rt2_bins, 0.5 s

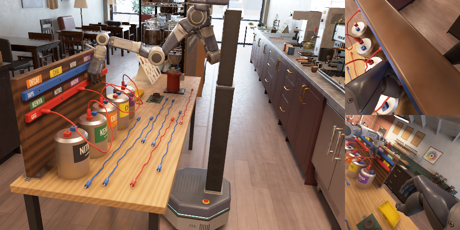R 287 -270 399, 37 30 -88, 78 41 47, 26, tips 15 26 124, 21 67 125, 4 67 125, -12 68 121, -28 70 109. L 626 308 278, 18 -45 -87, -11 -89 44, 10, tips 11 -33 125, 20 -59 127, 0 -58 126, -14 -50 122, -27 -50 109. Base. Camera -53 1833 734, 13 -92 -37, -99 -16 4

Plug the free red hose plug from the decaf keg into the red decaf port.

0 130 128 127 128 128 128 187 128 128 128 128 128 128 128 128 128 128 128 128 128 128 128 121 129 126 128 132 129 254 123 156 149 129 104 139 127 115 133 127 115 131 126 120 129 129 128 128
